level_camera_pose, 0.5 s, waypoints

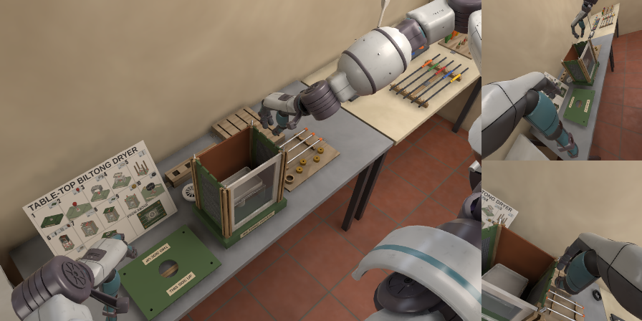R 96 917 946, -11 98 14, -64 -18 75, 16, tips 21 40 153, 30 76 155, 6 77 154. L -252 813 373, 0 100 1, -7 1 -100, 119, tips 22 14 152, 30 -130 154, 6 -130 154. Base. Camera 1241, 0 75 66, 100 0 0
R524729486489598514436482575016t500500500i500500500m500500500 L437703343500600501493501400119t500500500i500500500m500500500 B500500500

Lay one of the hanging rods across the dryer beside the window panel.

R547740526484597519437475573016t500499500m500501500 L437704343500600500493500400119
